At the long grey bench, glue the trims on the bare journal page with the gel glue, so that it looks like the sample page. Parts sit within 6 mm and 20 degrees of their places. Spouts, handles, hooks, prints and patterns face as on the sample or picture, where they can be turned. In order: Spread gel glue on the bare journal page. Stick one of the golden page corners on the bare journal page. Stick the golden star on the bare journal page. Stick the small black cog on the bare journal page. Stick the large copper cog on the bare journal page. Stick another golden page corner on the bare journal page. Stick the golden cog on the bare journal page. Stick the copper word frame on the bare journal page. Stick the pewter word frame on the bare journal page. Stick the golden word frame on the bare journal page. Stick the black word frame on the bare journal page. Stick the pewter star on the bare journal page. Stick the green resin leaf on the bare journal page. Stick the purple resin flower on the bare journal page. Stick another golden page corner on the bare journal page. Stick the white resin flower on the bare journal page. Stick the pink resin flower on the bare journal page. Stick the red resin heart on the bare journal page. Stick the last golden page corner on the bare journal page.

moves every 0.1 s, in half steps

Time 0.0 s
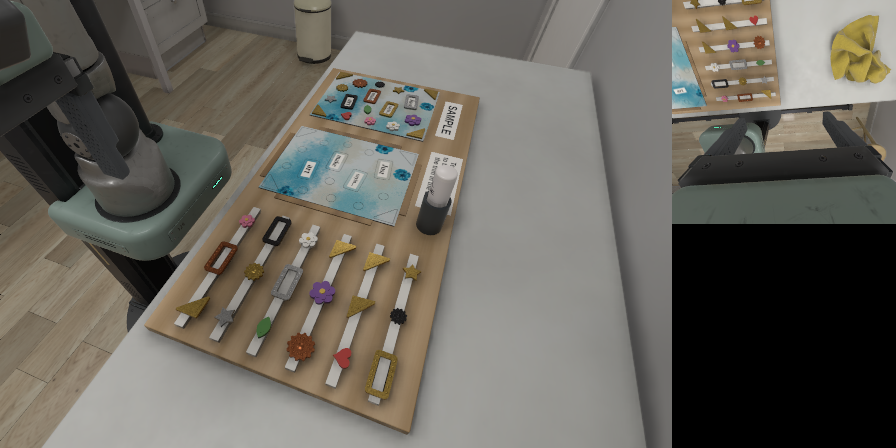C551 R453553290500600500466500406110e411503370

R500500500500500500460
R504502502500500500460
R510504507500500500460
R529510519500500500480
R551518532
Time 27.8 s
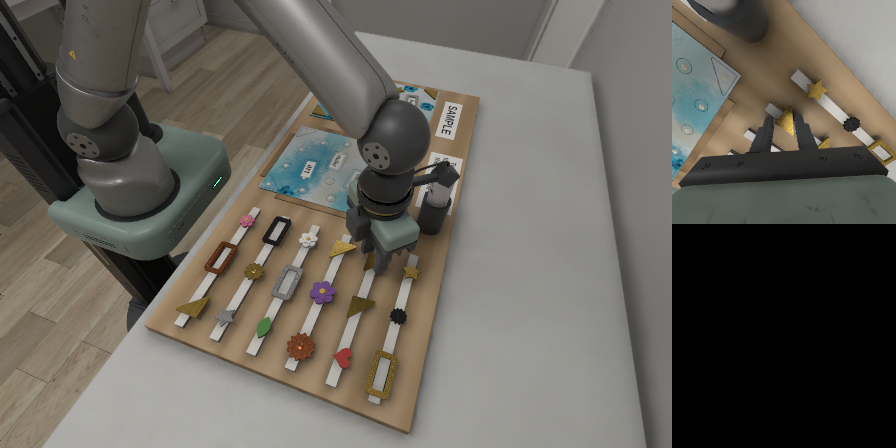C551 R519621328501600500542500409025e453516370

R500500500
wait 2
R500492500500500500493
R502486505500502500504
R505478527500516500500
R509476549500534500500
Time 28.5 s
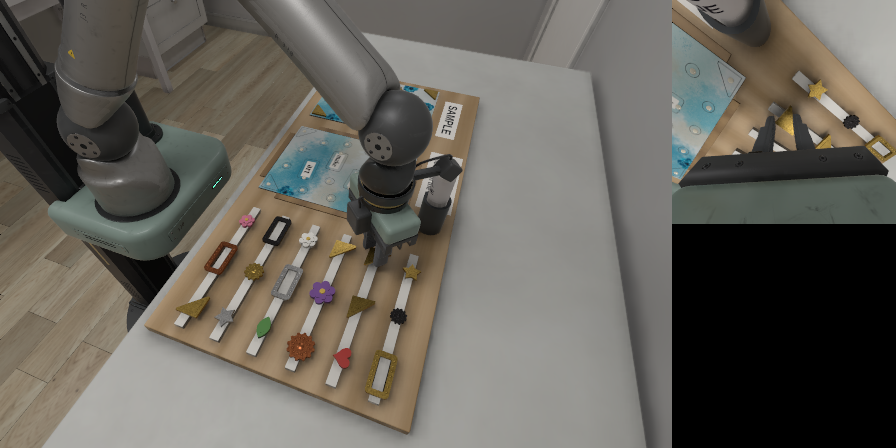C551 R519618330501600500537500407025e451515372

R514482576500552500500e493494546
R520492595502564501500e498498555
R523498603501568503500
R526500600500570500500
R533500601500570500500
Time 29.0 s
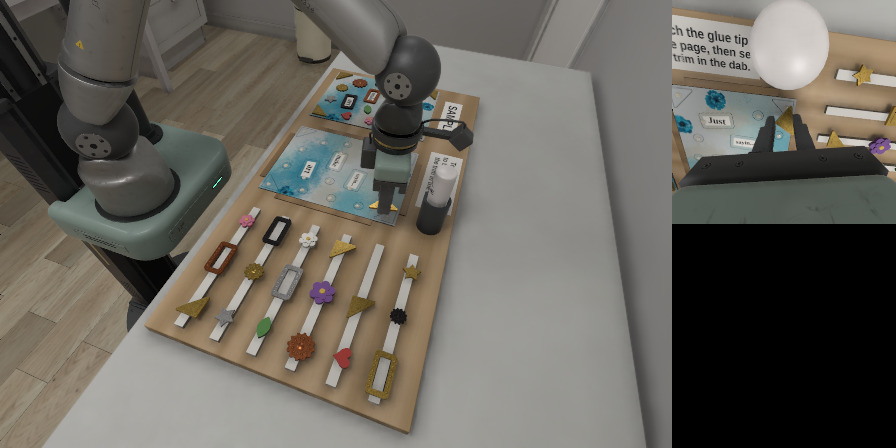C551 R525615355500600500479500402025e451515386

R536500598500570500500
R540502596502572501500
R543504593501572498500
R547510590500568500500e525534562
R545514585500564500500
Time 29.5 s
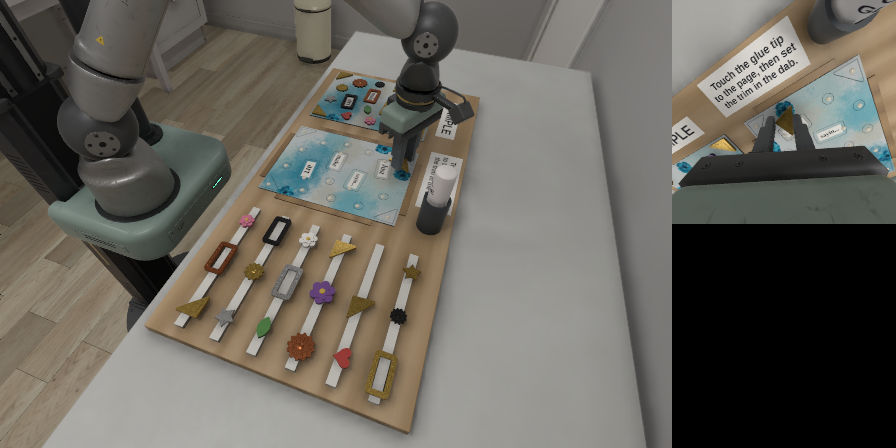C551 R536616381500600500423499436025e456521401

R536514562500548500500
R521508535501528498500
R508504515501514498500
hold
hold
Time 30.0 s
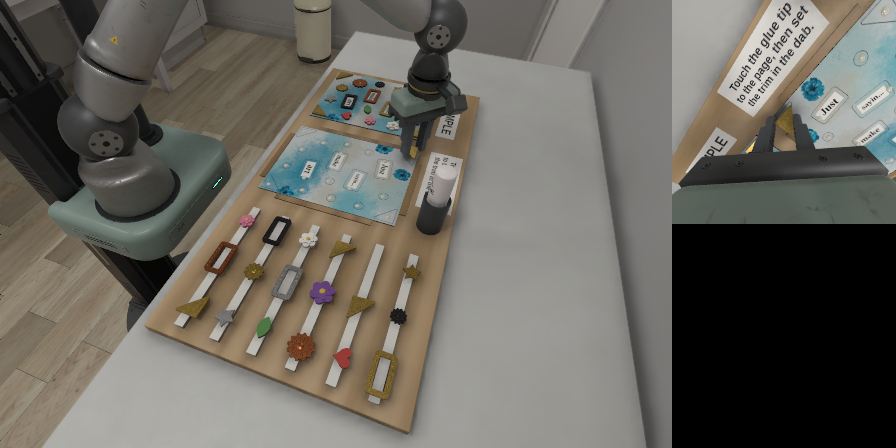C551 R542618391500600500409500458025e459526407

hold
R500508500
R500516500
R500516500
R500512500
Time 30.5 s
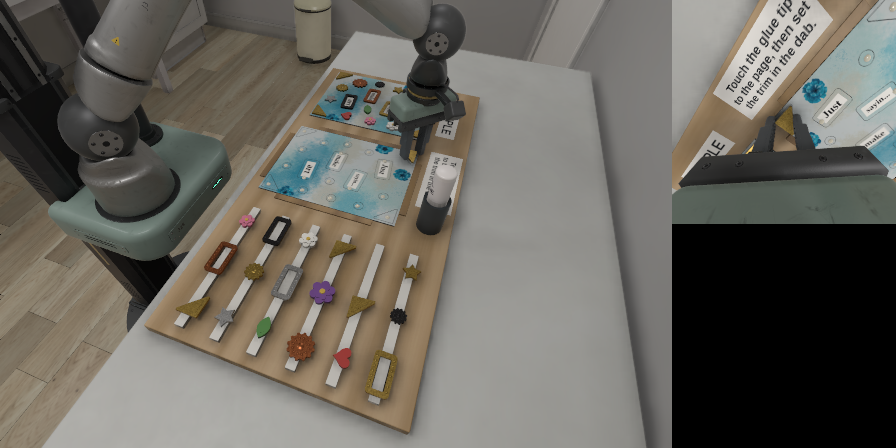C551 R542621391500600500409500458025e460526407

R500508500
R500504500500502500510
R500500500500502500507
hold
hold
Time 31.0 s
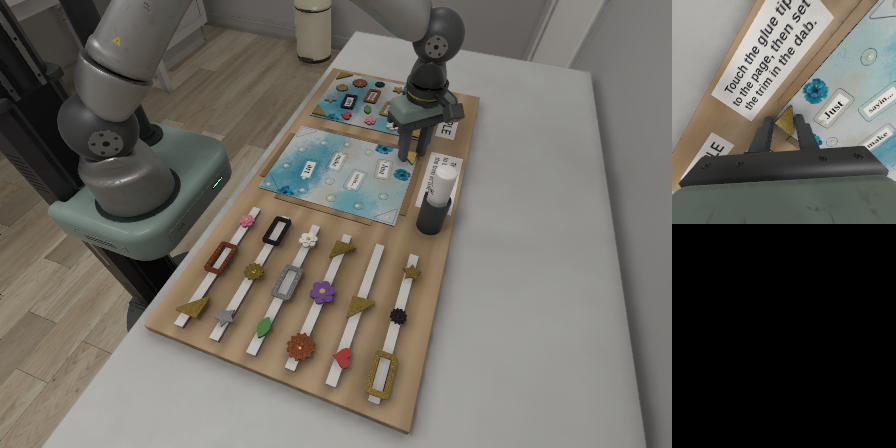C551 R542622391500600500409500459032e461527407

hold
R498490499
R498476495500498500500
R490460479
R482454460500496500504
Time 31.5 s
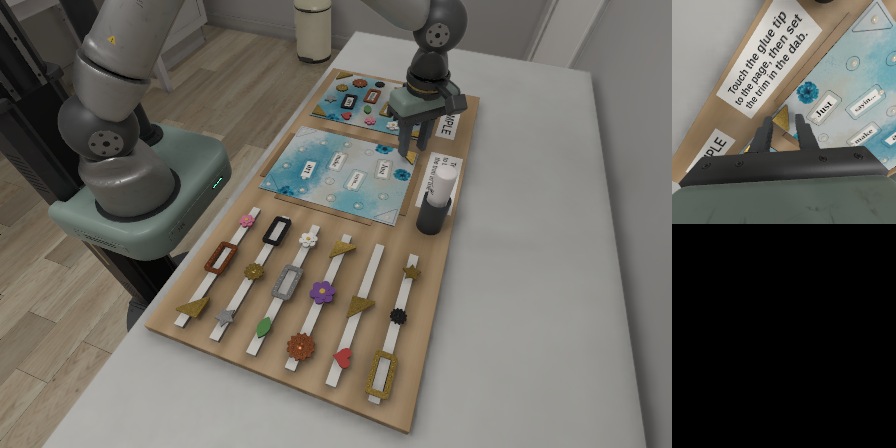C551 R540616388500600500409500458033e458525406

R471456437500492500500
R466468421500490500500
R467482414500490500500
R471494414500490500500
R475500414499490502500e501494471
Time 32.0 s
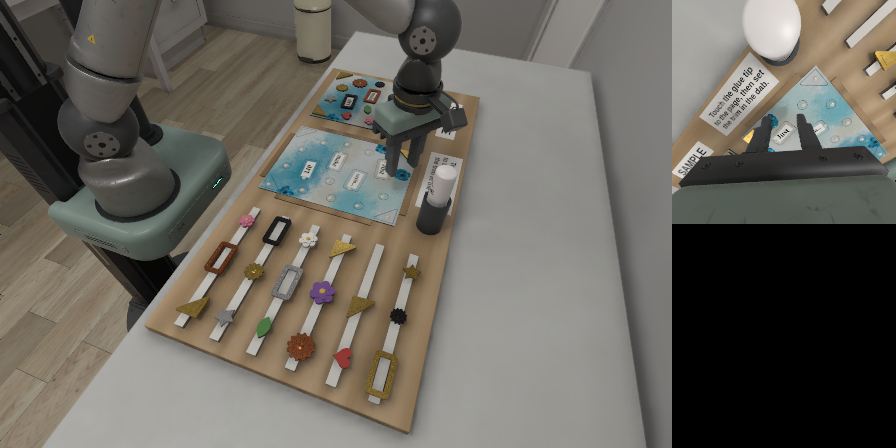C551 R532610366500600500414500449036e453518396

R481500412499490502500e507498472
R488500412500490500500e514502467
R493500410500492500500
R501500411500492500500
R507502410500490500500
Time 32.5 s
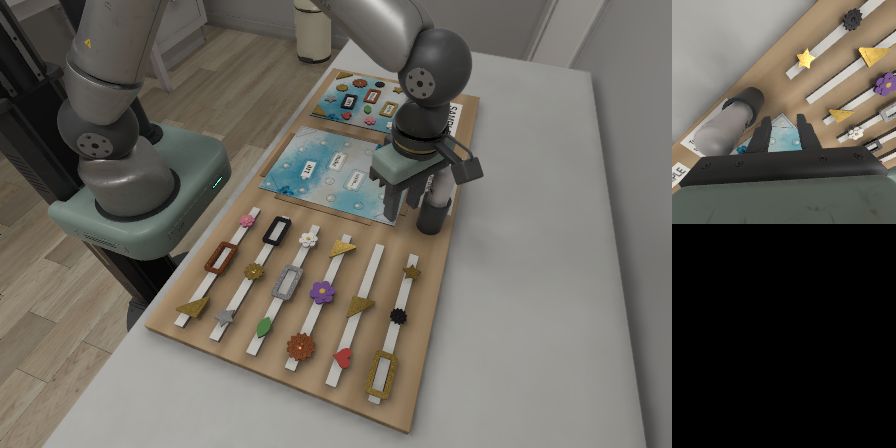C551 R530610341500600500419500442036e456519386

R512508408500490500500
R514514413500490500500
R513524428498492499500
R511530450498494499500
R506524474
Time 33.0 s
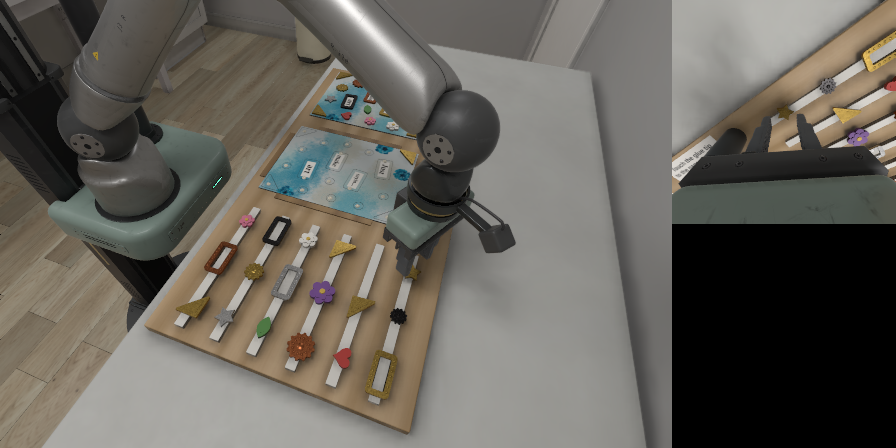C551 R533615322500600500423500436036e466525375

R500514491
R500506500
hold
hold
R499500502
R499502502
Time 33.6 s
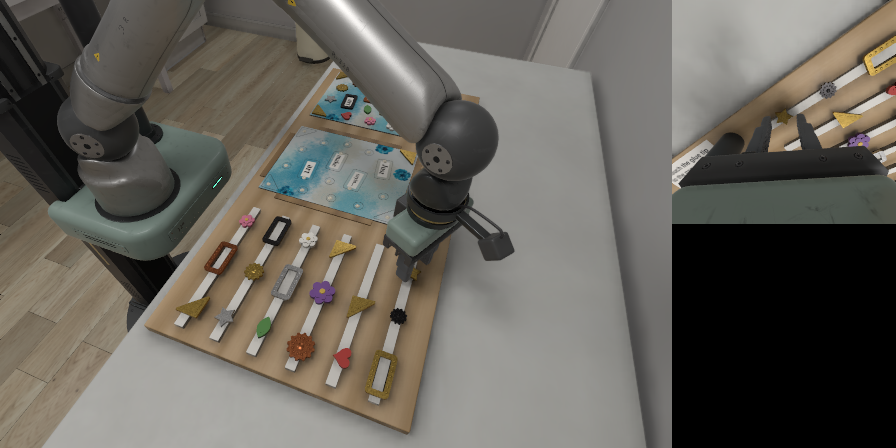C551 R533617322500600500423500436036e466526375

R500508500500498500500
R500516500500496500500
R500518500500496500500
R500514500
R498508499
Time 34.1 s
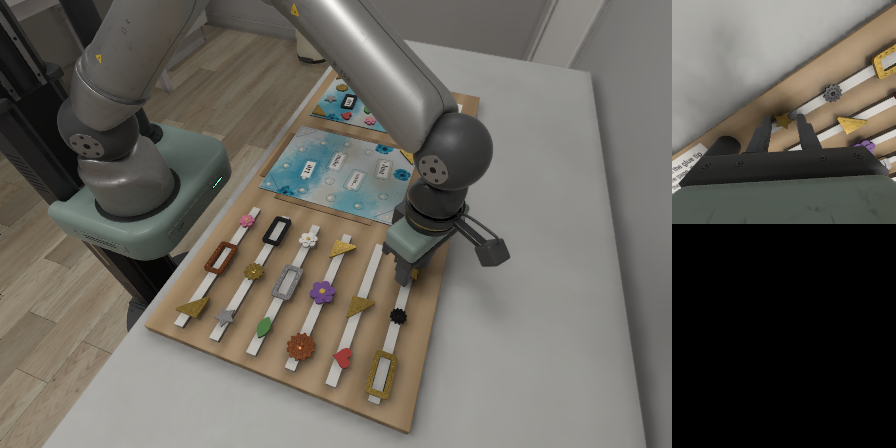C551 R533620322500600500425500434036e467527374

R498504499
hold
R501500498500500500485
hold
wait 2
R500498500500500500493
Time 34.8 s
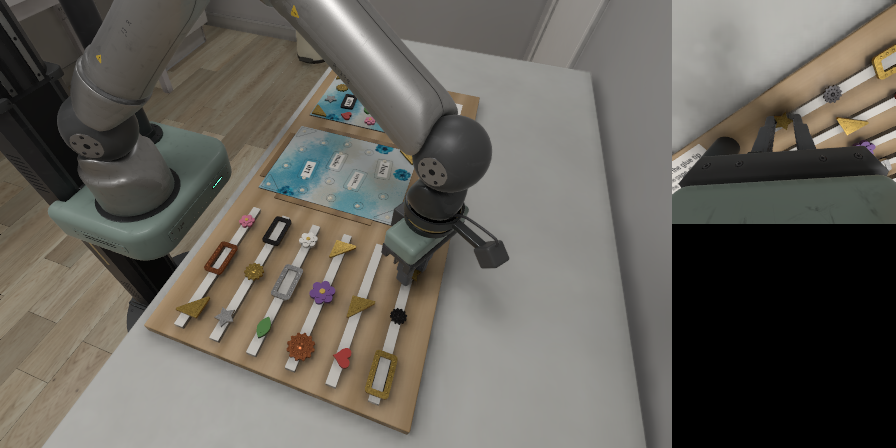C551 R533621321500600500425500434026e467527374

R499494502500500500504
R497486505
R485478522500492500500
R469474540500484500500
R453482564500478500500
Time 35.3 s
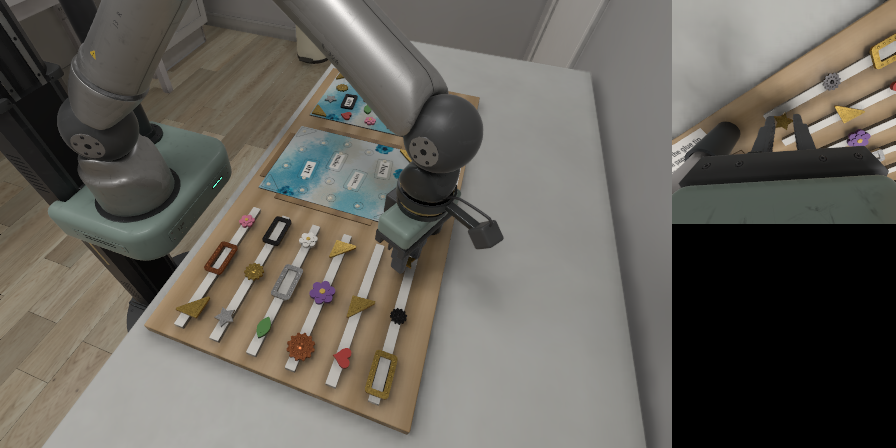C551 R529616326500600500429500430026e462523377

R445492580500472500500e437456538
R445498589500470500500
R453500591501470503500
R464500591501468503500
R474500594500468500500
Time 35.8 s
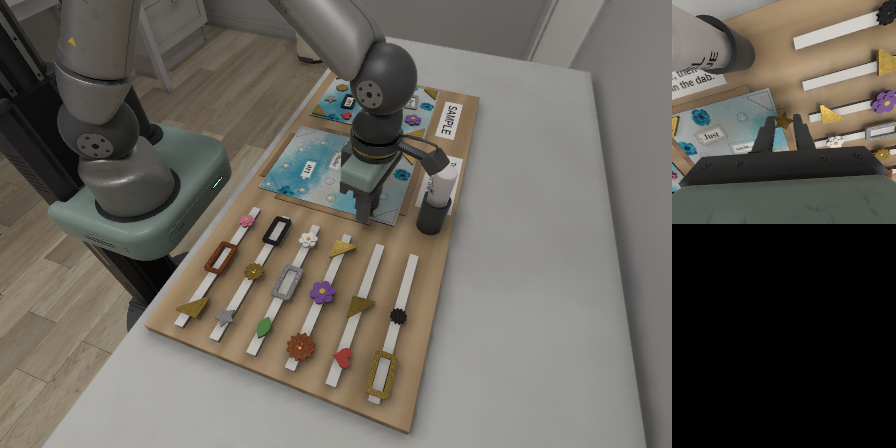C551 R516615350500600500452500412026e445512385

R484500595500470500500
R497500597502470501500
R509502598500470500500
R516504599500470500500
R525510599500470500500
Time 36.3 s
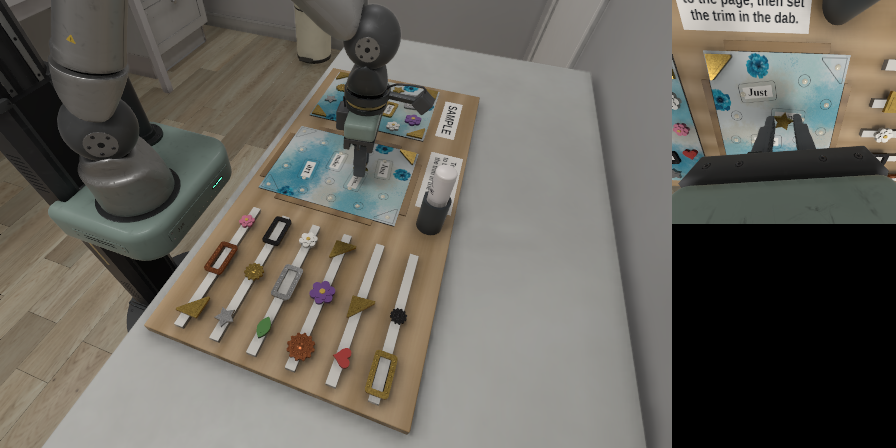C551 R516616377500600500480500402026e440510391

R527514594502472501500
R521512571502478501500
R514508540500488500500
R507504517
hold
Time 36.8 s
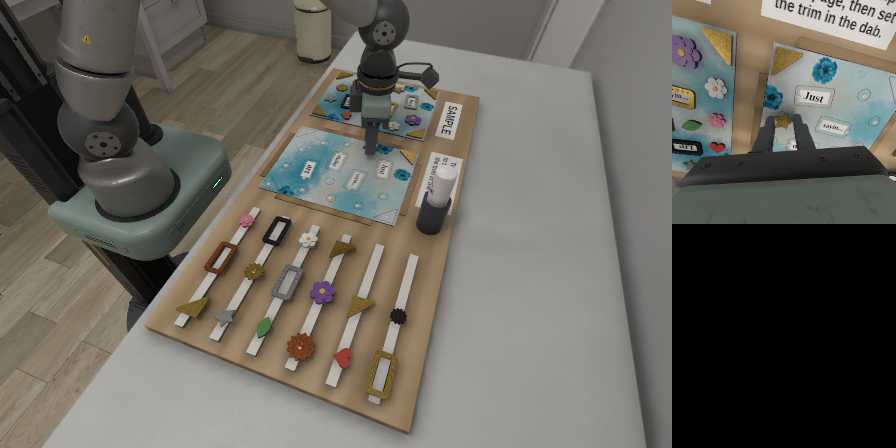C551 R521618393500600500496500400026e444513396

hold
hold
R500508500500498500500e503502508
R500514500
R500516500
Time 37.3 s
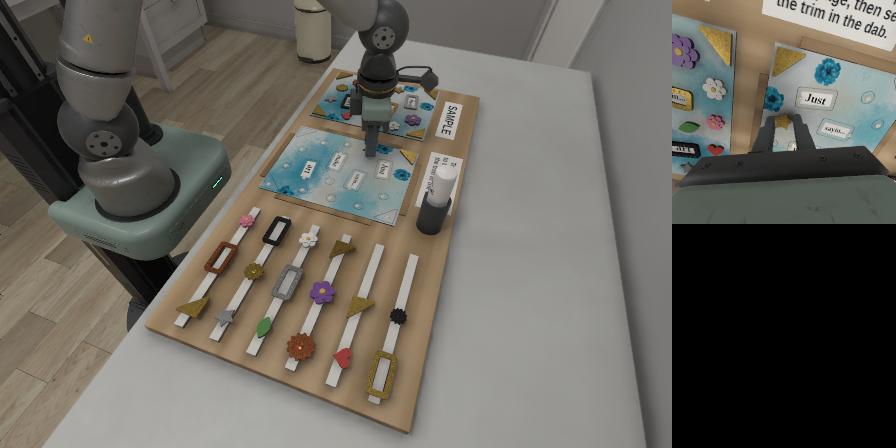C551 R521620393500600500497500400026e444513397

R498514499
R500508500
R500504500500500500510
R500502500500500500507
hold
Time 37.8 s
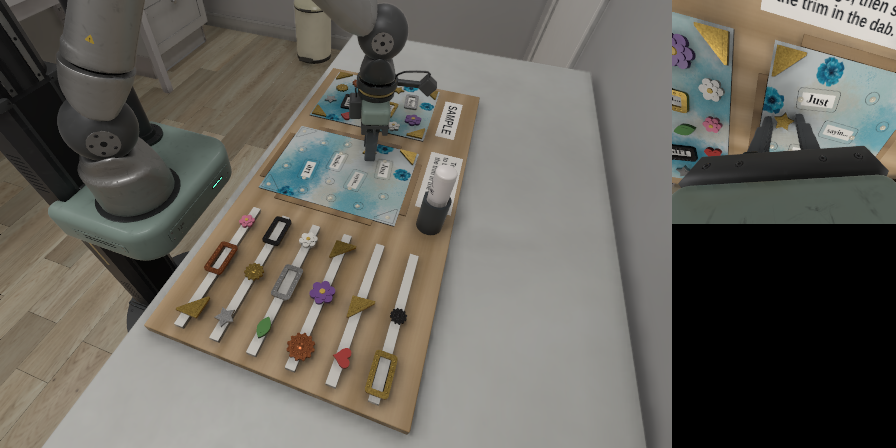C551 R521622393500600500497500400033e445514397

hold
R501500498
R501492498
R500484496
R501474476500498500500
R504468451500496500500
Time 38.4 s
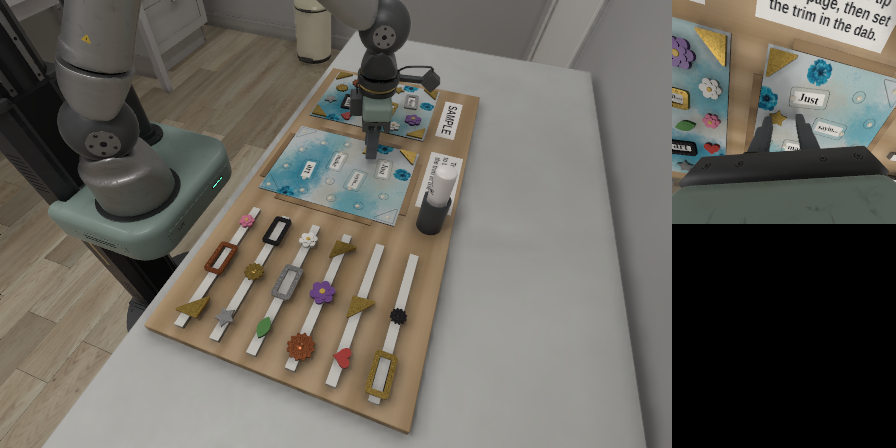C551 R521618389500600500498500400033e444513396

R506476425500494500500
R506488407500492500500
R507496396500490500500
R507500396500490500500
R506500398500492500500
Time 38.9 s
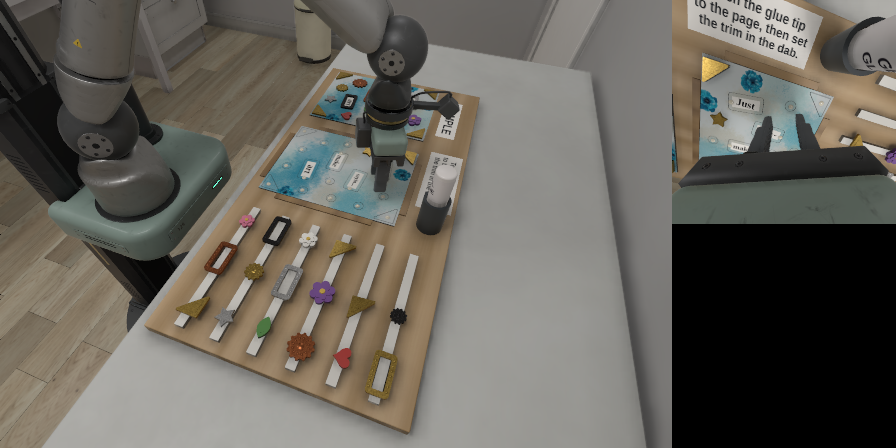C551 R523615366500600500505500400033e446513387

R506500398500492500500
R506500398500492500500e526514470
R508500397498490499500e528516469
R507500396498490499500e529516463
R506500398500492500500
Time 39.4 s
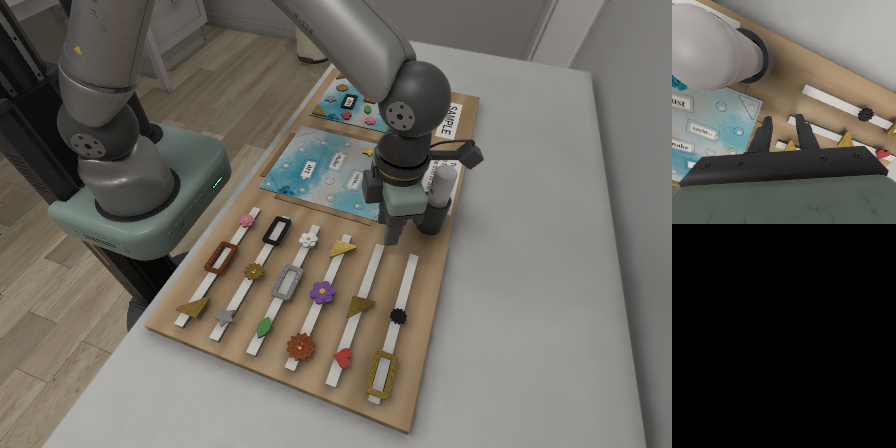C551 R524615337500600500514500401033e453516377

R506502398500492500500
R506502398500492500500
R508504399498492499500
R506506407498492499500
R504506433500494500500
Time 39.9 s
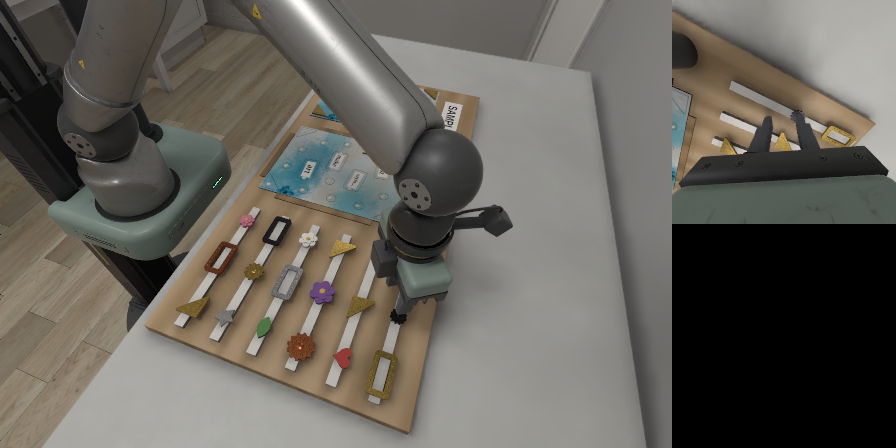C551 R526616309500600500522500402033e461523363

R504504460500496500500
R502502483
hold
hold
hold
R500508500500498500500
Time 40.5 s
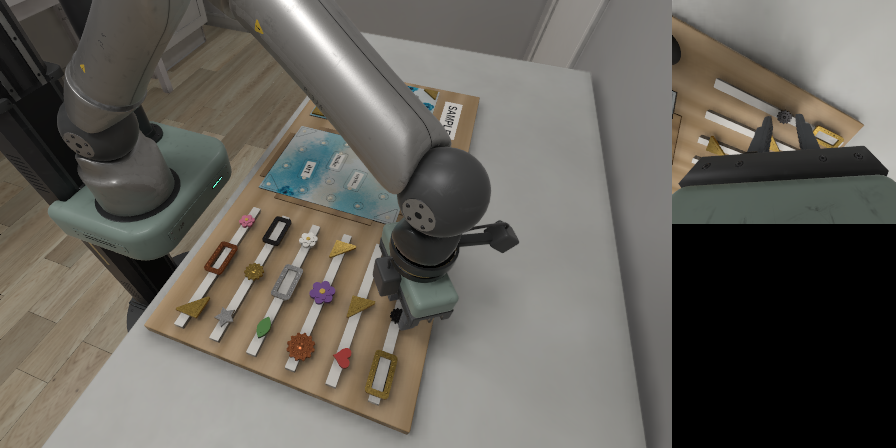C551 R526617304500600500523500403033e463525360

R500516500500496500500
R500520500500496500500
R500516500
R500510500
hold
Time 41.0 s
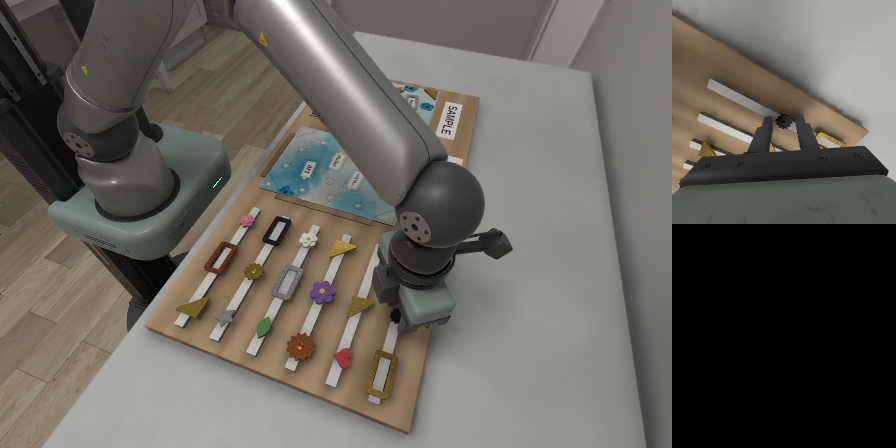C551 R526621304500600500526500403033e464526359

R500500500
R500500500500500500485
hold
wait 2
R500498500
R500494500500500500493
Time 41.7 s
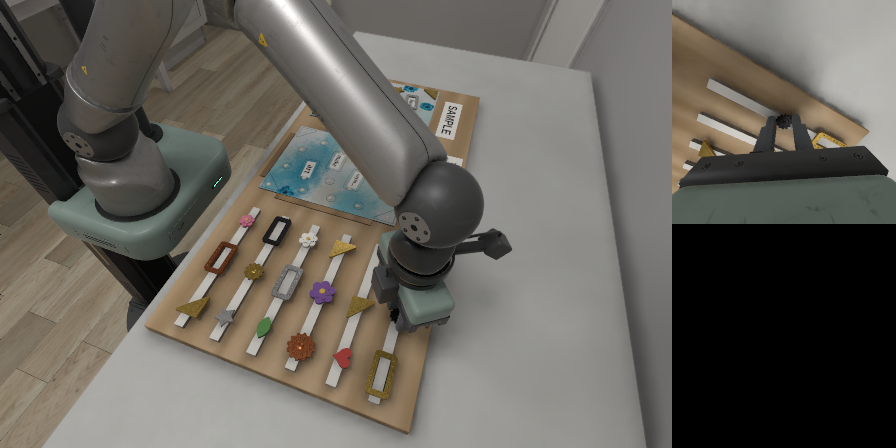C551 R526621304500600500526500403023e464526359

R500486504500500500504
R497478523500498500500
R492474547500496500500
R487482572500494500500e471470546
R485492589500494500500
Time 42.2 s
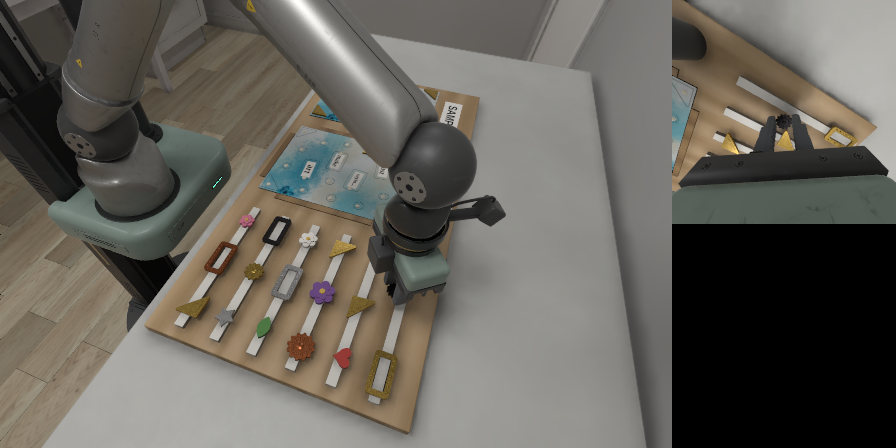C551 R524616314500600500528500404022e459521365

R483498597500494500500
R483498598500492500500
R483500598502492501500
R483500597502494501500
R483500597500494500500
